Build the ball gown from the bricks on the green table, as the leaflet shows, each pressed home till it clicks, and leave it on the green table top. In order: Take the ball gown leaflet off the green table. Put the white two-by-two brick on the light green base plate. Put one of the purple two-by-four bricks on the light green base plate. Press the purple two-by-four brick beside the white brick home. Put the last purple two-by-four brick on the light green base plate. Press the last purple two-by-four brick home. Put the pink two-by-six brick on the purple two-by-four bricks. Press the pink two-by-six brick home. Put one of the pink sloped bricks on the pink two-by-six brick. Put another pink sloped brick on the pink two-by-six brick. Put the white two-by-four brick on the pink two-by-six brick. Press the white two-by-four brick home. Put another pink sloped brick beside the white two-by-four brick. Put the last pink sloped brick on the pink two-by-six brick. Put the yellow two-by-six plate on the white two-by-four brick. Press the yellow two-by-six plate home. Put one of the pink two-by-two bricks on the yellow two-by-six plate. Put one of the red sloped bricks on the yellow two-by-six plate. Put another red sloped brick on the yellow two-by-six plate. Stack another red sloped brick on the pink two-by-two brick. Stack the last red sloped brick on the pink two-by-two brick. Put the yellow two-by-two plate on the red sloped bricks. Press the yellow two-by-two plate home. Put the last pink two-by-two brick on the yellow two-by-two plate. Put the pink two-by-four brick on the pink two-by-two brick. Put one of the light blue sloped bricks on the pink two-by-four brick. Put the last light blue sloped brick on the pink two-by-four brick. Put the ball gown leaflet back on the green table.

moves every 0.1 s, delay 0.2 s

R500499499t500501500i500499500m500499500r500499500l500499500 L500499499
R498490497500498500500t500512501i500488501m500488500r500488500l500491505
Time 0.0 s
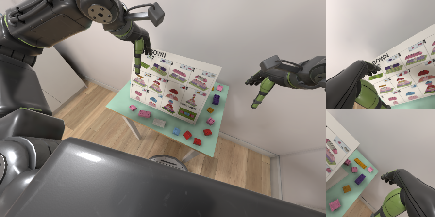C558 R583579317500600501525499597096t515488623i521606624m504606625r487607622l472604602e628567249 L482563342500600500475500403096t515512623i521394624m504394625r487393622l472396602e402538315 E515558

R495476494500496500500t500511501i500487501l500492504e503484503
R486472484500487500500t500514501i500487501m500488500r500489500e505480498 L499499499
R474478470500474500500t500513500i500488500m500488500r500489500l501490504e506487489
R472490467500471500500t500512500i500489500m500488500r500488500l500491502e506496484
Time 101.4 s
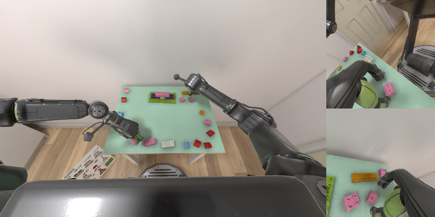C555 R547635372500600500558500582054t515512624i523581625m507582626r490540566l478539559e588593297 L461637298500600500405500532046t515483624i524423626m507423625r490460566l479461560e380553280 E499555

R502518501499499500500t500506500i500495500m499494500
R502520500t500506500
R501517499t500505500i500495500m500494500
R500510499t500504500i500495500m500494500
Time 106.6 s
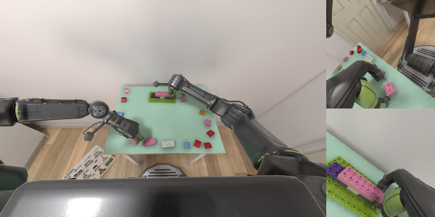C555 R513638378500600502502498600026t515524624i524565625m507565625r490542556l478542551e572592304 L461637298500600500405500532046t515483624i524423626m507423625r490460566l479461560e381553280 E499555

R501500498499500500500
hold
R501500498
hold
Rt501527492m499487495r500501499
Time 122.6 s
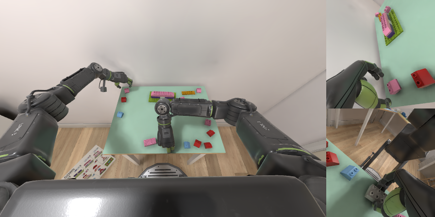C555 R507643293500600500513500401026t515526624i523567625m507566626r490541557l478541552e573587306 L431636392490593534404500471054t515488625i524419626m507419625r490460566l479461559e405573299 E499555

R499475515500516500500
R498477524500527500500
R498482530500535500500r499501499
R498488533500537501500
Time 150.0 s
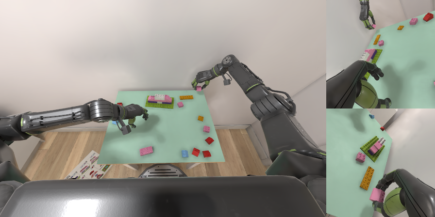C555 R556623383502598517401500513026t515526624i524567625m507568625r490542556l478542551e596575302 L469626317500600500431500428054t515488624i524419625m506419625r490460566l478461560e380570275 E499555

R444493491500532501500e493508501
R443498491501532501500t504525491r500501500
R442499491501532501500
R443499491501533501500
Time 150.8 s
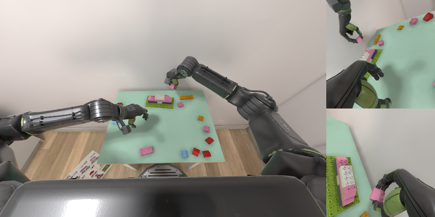C555 R507617375513599510453498588026t516527624i524567625m507568625r490543556l478542551e573581309 L469626317500600500431500428054t515488624i524419625m506419625r490460566l478461560e380570275 E499555

R444515490501533500500e420493502
R456525491501527500500e434486498
R478528496502516500500e461488498
R494524499501507500500e483494498
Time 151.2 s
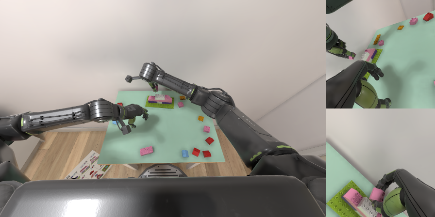C555 R482622370516599502503497600026t516527624i524567625m507568625r490543556l478542551e541579311 L470626317500600500431500428054t515488624i524419625m506419625r490460566l478461560e381570275 E499555

R501512500e494498499
R501502499
hold
hold
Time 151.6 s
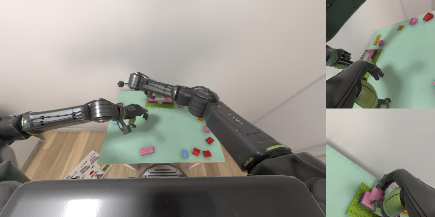C555 R478630370516599501513496599026t516527624i524567625m507568625r490543556l478542551e536577310 L470626317500600500431500428054t515488624i524419625m506419625r490460566l478461560e381570275 E499555

hold
R501499499
R502499499
hold
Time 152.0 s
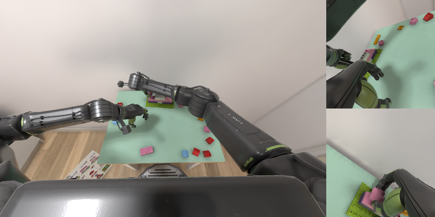C555 R478630370516599501513496599026t516527624i524567625m507568625r490543556l478542551e536577310 L470626317500600500431500428054t515488624i524419625m506419625r490460566l478461560e381570275 E499555

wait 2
R502499499
R504499498500499501500
R505500497e508499502
R506501496500499501500e508497503
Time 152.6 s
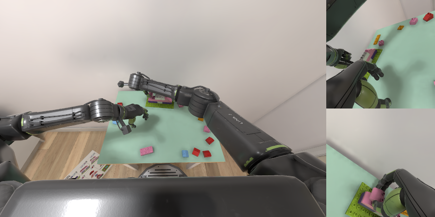C555 R478630370516599501513496599026t516527624i524567625m507568625r490543556l478542551e538578310 L470626317500600500431500428054t515488624i524419625m506419625r490460566l478461560e381570275 E499555

R506500496500498500500e508499502
R505500496500498501500e507498503
R505501496499499501500
R504501498
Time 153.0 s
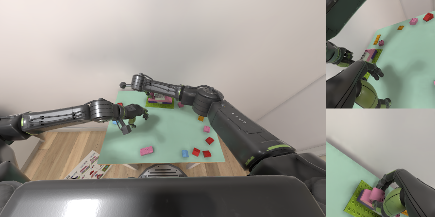C555 R480631368515599502510497599026t516527624i524567625m507568625r490543556l478542551e542577312 L470626317500600500431500428054t515488624i524419625m506419625r490460566l478461560e381570275 E499555

R502503499
R503503500t502524492m499488495
R503502500
R503502500
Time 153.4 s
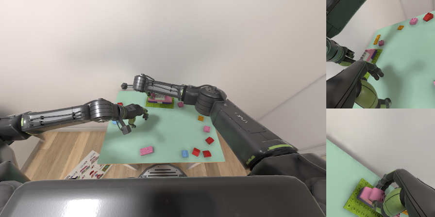C555 R481633368514599501510498599026t516527624i524567625m507568625r490543556l478542551e543577312 L470626317500600500431500428054t515488624i524419625m506419625r490460566l478461560e381570275 E499555

R503502501
R503503501
R503504501
R502505500
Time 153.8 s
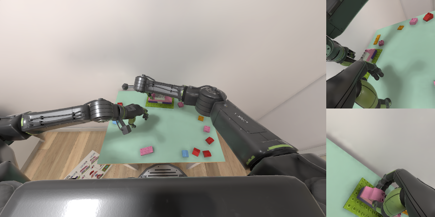C555 R482633369514599501510497599026t516526624i524567625m507567625r490543556l478542551e543578312 L470626317500600500431500428054t515488624i524419625m506419625r490460566l478461560e381570276 E499555

R502507500
R502508500
R502508500
R503510499
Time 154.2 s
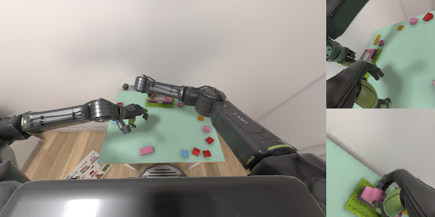C555 R482634369514599501510497599026t516526624i524567625m506567624r490543556l478542551e543578312 L470626318500600500431500428054t515488624i524419625m506419625r490460566l478461560e381570276 E499555

R503511499
R503513499
R501499500500500500500
R502498499
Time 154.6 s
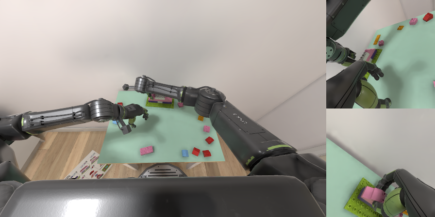C555 R482635370514599502510497599026t516526624i524566625m506567624r490543556l478542551e542579312 L470626318500600500431500428054t515488624i524419625m506419625r490460566l478461560e381570276 E499555

R501499500500500500500
R501499498
R501499498
hold
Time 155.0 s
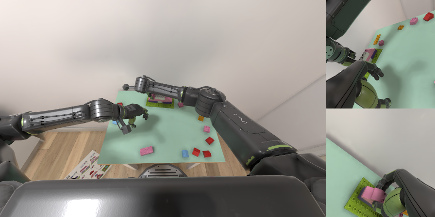C555 R482634369514599501510497599026t516526624i524566625m506567624r490543556l478542551e543578311 L470626317500600500431500428054t515488624i524419625m506419625r490460566l478461560e381570275 E499555

hold
R502499499t501526492m499490497
hold
hold
R501499499
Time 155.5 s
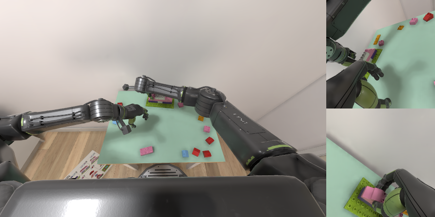C555 R482634369514599501510497599026t515526624i524567625m506567624r490543556l478542551e543578311 L470626317500600500431500428054t515488624i524419625m506419625r490460566l478461560e381570275 E499555

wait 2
Rt501513497i499494498m500494498 L511492495501502501500t500495500i500505500m500505500
Rt501500500i500499500m500499500 L524485489501505501500
Rt500498500i500502500m500502500 L541487482502509502500t500495500i500505500m500505500
Rt500496500i500504500m500504500 L553494477502512502500t500496500i500505500m500504500
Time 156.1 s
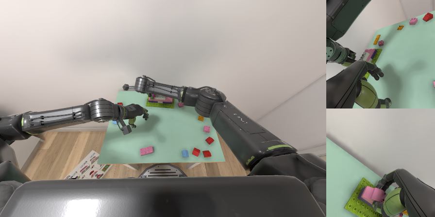C555 R482634369514599501510497599027t515525624i524567625m506567624r490543556l478542551e543578311 L473624316500600501430500429050t515486624i524421625m506421625r490460566l478461560e384571279 E499555

Rt500492500i500509500m500509500r500499502l500499501 L559500474502514502500t500501500i500501500m501500500
R502496499t500492500i500509500r500500504l501497503 L559503473503514502500t500494499i500504499m500503499r500500499l501500499e555516538
R505486498t500495500i500506500r500499505l501498505 L559504473503513502500t500498500i500501500m500501500r499500500l501500500
R511476496500499500500t500499500i500502500r500499503 L559505474503513502500t500493499i500504499m500504499r500500499l500500499
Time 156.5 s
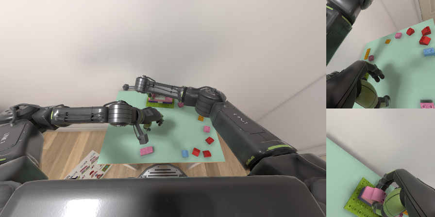C555 R482634369514599501510497599039t515519624i524573625m506574625r490542557l478541551e543578311 L495623307497600504418500443042t515482624i524426625m506425625r490460566l478461560e404579296 E499555

R528475493500498501500r500497504l500500502 L560506474503514501500t500501500i500499500m500499500r500500501l500500501
R546479490499497503500r500498503l500501503e556495503 L559507473503514501500t500494500i500503500m500502500r500500499l500500499
R556488488499497503500r500498503e565497497 L559508473504513501500t500502501i500498501m500499501r500500501l501500500
R558495489499497503500r500500502l500500503e564500490 L558509474504513501500
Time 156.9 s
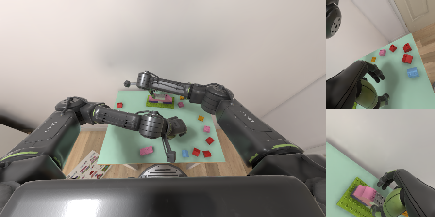C555 R491626367513599502508497600046t515516624i524577625m506577625r490540562l478539556e559576313 L521625296496599509408500461035t515478624i524428625m506427624r490460566l479461560e432585306 E499555

R559500492499496503500m500500501r500500502e562500484 L556512474503513500500i500498500e556517491
R559501498499496503500e559498480 L552515476503513500500e548533476
R556501510499495504500e550495479 L539518482502510499500e532538470
R552502522498495505500l501500501 L523518489501506499500e517532473
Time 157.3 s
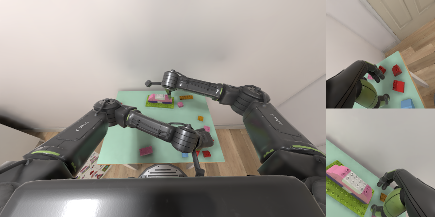C555 R516624364508600502502498600046t515517624i524577625m506577625r490540565l478539559e585575307 L546631285496599515402499480037t515479625i524427625m506427625r490460566l479461559e457593302 E499555

R543510529498495504500 L509510495501502499500e506518484
R534519531499496503500 L501503498
R520524522500497502500
R508524509
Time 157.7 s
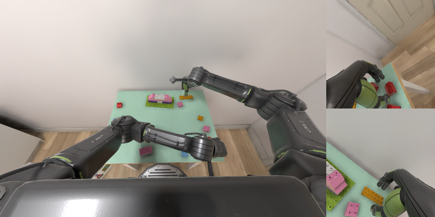C555 R536627374502600500495500600045t515517624i524577625m506577626r490540566l479539560e597574302 L555637281497598517401499488037t515479625i524427625m506427625r490460566l479461559e461601295 E499555

R502514501 L499499499
R500504498
hold
hold
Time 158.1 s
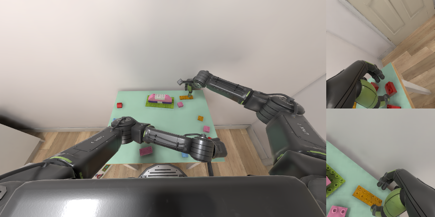C555 R541636379500600500493500600045t515517624i524577625m506577626r490540566l479539560e596577300 L555637281498598517401500488037t515479625i524427625m506427625r490460566l479461559e461602294 E499555

hold
hold
R498499499
R496498499 L498499499
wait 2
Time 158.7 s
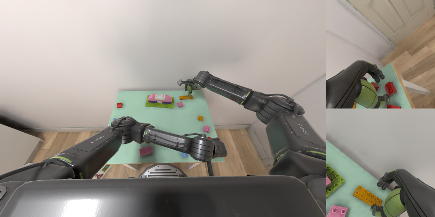C555 R540636379500600500493500600045t515517624i524577625m506577626r490540566l479539560e596577301 L555637281498598517401500488037t515479625i524427625m506427625r490460566l479461559e461602294 E499555

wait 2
Rt500496501i499506501m500494497
Rt499486501i496515501m499478484
Rt500477500i494523500m499468465
Rt500476498i494521498m500475457
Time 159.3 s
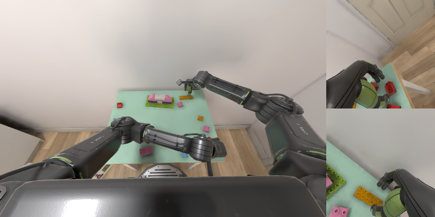C555 R540636379500600500493500600047t515514625i523580626m506573624r490540566l479539560e596577301 L555637281498598517401500488037t515479625i524427625m506427625r490460566l479461559e461602294 E499555

Ri495513497m501489466
Rm501498486
Rm501499494
Rm500500497
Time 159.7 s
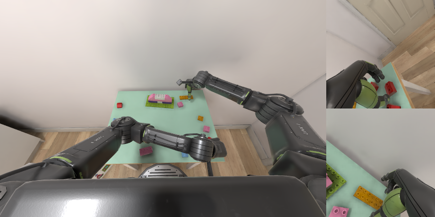C555 R540636379500600500493500600069t515489623i516604624m506544578r490540566l479539560e596577301 L555637281498598517401500488037t515479625i524427625m506427625r490460566l479461559e461602294 E499555

R499499499t500507501i499492501
R499501499t500516501i499488501
R499502499t500515499i500489500
R499502499t500512495
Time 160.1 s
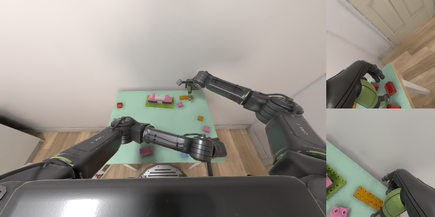C555 R540636379500600500493500600064t515492624i515598626m506544574r490540566l479539560e596577301 L555637281498598517401500488037t515479625i524427625m506427625r490460566l479461559e461602294 E499555

R499502499t500510489i500493490
R499502499t501511484i501489482
R499502499t500505491i501490484
R499502499t500505492i500498492
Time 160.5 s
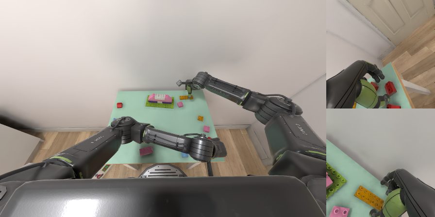C555 R540637379500600500493500600036t516512614i515582617m506544574r490540566l479539560e596578301 L555637281498598517401500488037t515479625i524427625m506427625r490460566l479461559e461602294 E499555

R499502498t499501499i499501501
R500502498t500505498i500497500m500500499r500501499l500500499
R500502499t500499500i500499499m500499500r500501500l500499500
R499502499t501504500i501495498m500500499r500501499l500500499
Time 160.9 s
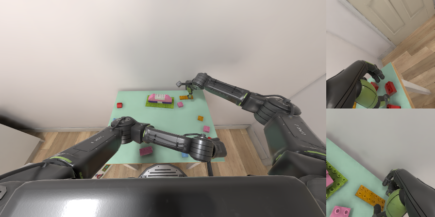C555 R539639378500600500493500600031t516516608i515579610m506544574r490540566l479539560e595579300 L555637281498598517401500488037t515479625i524427625m506427625r490460566l479461559e461602294 E499555

R498502499500500501500t500508498i501492497m500500497r500500497l500500497
R499502499t501511498i502490497m500500497r500500497l501500497
R500502499t500497499i500503500m500500502r500500501l500500501
R499502499i499507501m500500503r500500502l500500502
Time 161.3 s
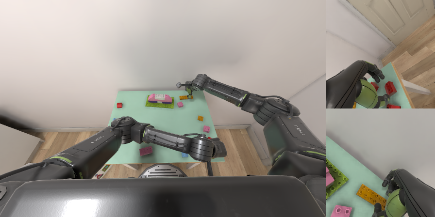C555 R539640378500600500493500600021t516522607i517572607m506544572r490540564l479539558e595580300 L555637281498598517401500488037t515479625i524427625m506427625r490460566l479461559e461602294 E499555

R499502499l500500502
R499502498r500500501
R499502498r500500501
R499502499
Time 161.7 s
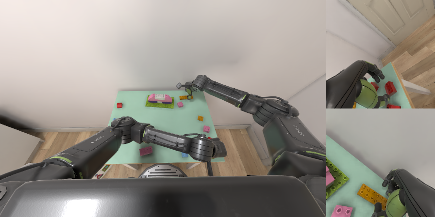C555 R539642378499600500493500600028t516517607i516577607m506544574r490540565l479539559e595580300 L555637281498598517401500488037t515479625i524427625m506427625r490460566l479461559e461602294 E499555

R499503499
R499508499
R499511499
R499511499
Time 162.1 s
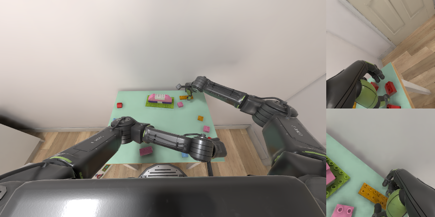C555 R539644378499600500493500600028t516517607i516577607m506544574r490540566l479539559e594582300 L555637281498598517401500488037t515479625i524427625m506427625r490460566l479461559e461602294 E499555

R499509499
R499505499
hold
hold
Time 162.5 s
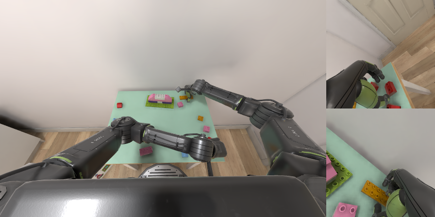C555 R539649378499600499493501600028t516517607i516577607m506544574r490540566l479539559e593584299 L555637281498598517401500488037t515479625i524427625m506427625r490460566l479461559e461602294 E499555

hold
hold
R500498499
hold
R500498500
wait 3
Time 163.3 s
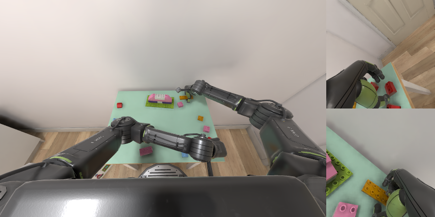C555 R540649378499600500493500600028t516517607i516577607m506544574r490540566l479539559e593583299 L555637281498598517401500488037t515479625i524427625m506427625r490460566l479461559e461602294 E499555

R499500499
R499501499
R499502499
R500502499
R500502499
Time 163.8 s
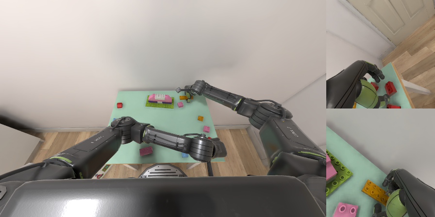C555 R539649378499600500493500600028t516517607i516577607m506544574r490540566l479539559e593584299 L555637281498598517401500488037t515479625i524427625m506427625r490460566l479461559e461602294 E499555

R500502499
R500503498
R500505498
R500499499
